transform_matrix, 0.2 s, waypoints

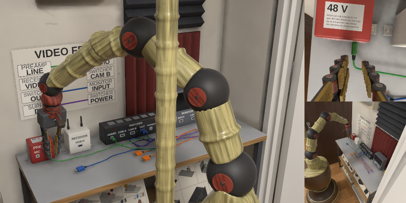R 525 499 847, 17 9 -98, 46 -89 0, 25. Camera -718 362 1498, 92 -18 -36, -19 -98 0
matrix: 0.871 0.462 0.166 0.525 0.453 -0.887 0.088 0.499 0.188 -0.002 -0.982 0.847; gripper: 0.025

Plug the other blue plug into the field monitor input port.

matrix: 0.721 0.663 0.204 0.512 0.638 -0.749 0.179 0.479 0.271 0.001 -0.962 0.860; gripper: 0.037
